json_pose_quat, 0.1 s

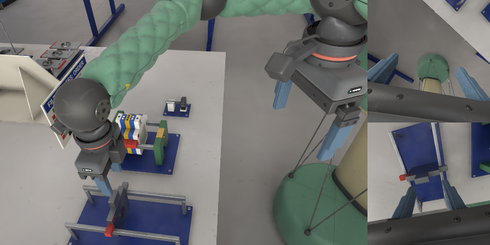R 965 94 194, -1 0 -100, -42 -91 0, 50. L 642 227 379, 0 0 -100, 0 -100 0, 110. Camera 899 466 674, -19 -70 -68, -96 29 -3
{"right": {"position": [0.965, 0.094, 0.194], "rotation": [0.000, 0.977, -0.215, -0.005], "gripper": 0.050}, "left": {"position": [0.642, 0.227, 0.379], "rotation": [0.000, -1.000, 0.000, 0.001], "gripper": 0.110}}

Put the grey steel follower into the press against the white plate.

{"right": {"position": [0.971, 0.108, 0.188], "rotation": [-0.001, 0.977, -0.215, -0.002]}}
